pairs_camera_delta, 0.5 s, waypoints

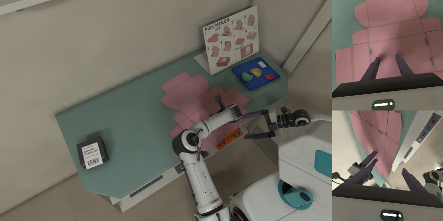R 396 88 1111, -81 21 55, 43 85 31, 110. L 224 52 1186, -27 16 95, 80 -51 32, 59. Base. Camera 1902, 0 -53 -85

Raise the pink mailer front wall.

R: position x=-8 y=+14 z=+3 | L: position x=+20 y=+53 z=-21 rotation rx=-1.8 ry=+0.5 rz=-1.1 grip=+1 | base forward=+0 left=+0 turn_left=+0.0
